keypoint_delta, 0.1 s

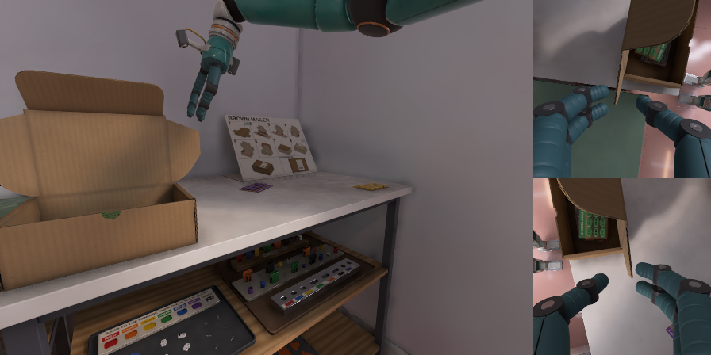R -141 -53 485, -34 93 -12, -45 -4 89, 30, tips 0 -24 145, 12 23 147, -12 23 147. L -412 -54 315, 26 93 27, 65 4 -75, 30, tips 0 24 146, 12 -23 147, -12 -23 147. Base. Camera 955, 0 18 98, 100 0 0

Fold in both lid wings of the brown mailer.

R481520497513505501508504508t500500500i500500500m500500500 L513520510491504495487505492t500500500i500501500m500500500 B500500500
